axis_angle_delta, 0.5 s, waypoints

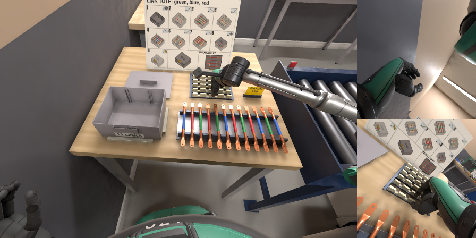R 554 -243 37, 8 -1 -100, 97 -22 8, 5, tips 15 33 124, 16 61 125, 6 44 75, -10 40 66, -21 39 59. L 205 245 193, 65 -45 61, -16 -87 -46, 21, tips 15 -29 124, 21 -64 126, 4 -65 125, -12 -65 122, -28 -67 110. Base. Head -10 49. Camera 114 -13 482, 58 -11 -81, -17 -99 1

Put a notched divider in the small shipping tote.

right position: 0.2 0.0 -1.8; rotation: -0.69 0.72 0.05 0.4; gripper: 0.5; thumb: 0.0 -0.1 0.0; index: -0.1 0.0 0.0; middle: 0.0 0.0 0.0; ring: 0.0 0.0 0.0; little: -0.1 0.0 0.0
left position: 0.0 -0.1 0.0; rotation: 0.97 0.26 0.02 0.4; gripper: 2.1; thumb: 0.0 0.0 0.0; index: 0.0 0.0 0.0; middle: 0.0 0.0 0.0; ring: 0.0 0.0 0.0; little: 0.0 0.0 0.0
base: 0.0 0.0 0.0
head: 0.3 -0.3
